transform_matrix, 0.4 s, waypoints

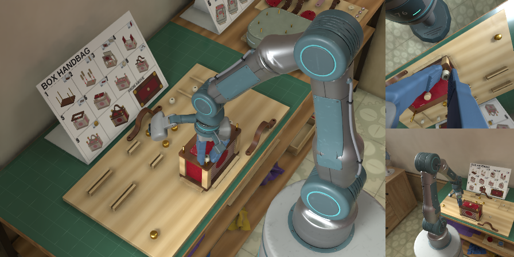R 378 85 168, 5 3 -100, 60 80 6, 18. Camera -260 774 1404, 45 -46 -76, -71 -70 0
matrix: -0.800 0.598 0.053 0.378 0.600 0.799 0.035 0.085 -0.022 0.060 -0.998 0.168; gripper: 0.018

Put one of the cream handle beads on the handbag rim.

matrix: -0.799 0.599 0.053 0.378 0.600 0.799 0.035 0.084 -0.021 0.060 -0.998 0.160; gripper: 0.000
